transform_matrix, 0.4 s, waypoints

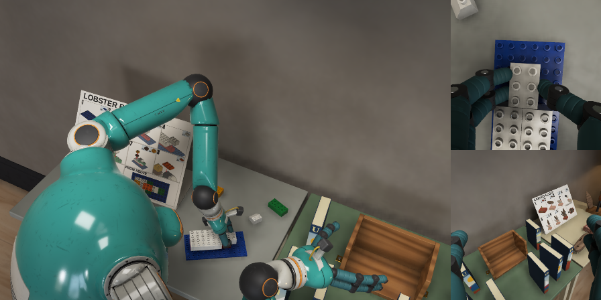R 427 -381 535, 97 7 -21, 6 -100 -4, 126, tips 0 -75 146, 12 74 147, -12 74 147. L 395 92 45, 37 0 -93, -28 -95 -10, 25, tips 0 20 143, 12 -22 146, -12 -22 146. Base. Camera -138 -876 1439, 34 65 -68, 91 -41 6
right matrix: 0.215 0.060 0.975 0.427 -0.029 -0.997 0.067 -0.381 0.976 -0.043 -0.212 0.535; gripper: 0.126; thumb: 0.000 -0.075 0.146; index: 0.012 0.074 0.147; middle: -0.012 0.074 0.147
left matrix: 0.888 -0.278 0.365 0.395 -0.297 -0.955 -0.004 0.092 0.350 -0.105 -0.931 0.045; gripper: 0.025; thumb: 0.000 0.020 0.143; index: 0.012 -0.022 0.146; middle: -0.012 -0.022 0.146
base: 0.000 0.000 0.000

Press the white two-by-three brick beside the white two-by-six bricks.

right matrix: 0.214 0.060 0.975 0.428 -0.029 -0.997 0.067 -0.381 0.977 -0.043 -0.211 0.536
left matrix: 0.888 -0.278 0.367 0.394 -0.301 -0.953 0.007 0.093 0.348 -0.117 -0.930 0.045; gripper: 0.030; thumb: 0.000 0.023 0.143; index: 0.012 -0.026 0.147; middle: -0.012 -0.025 0.146
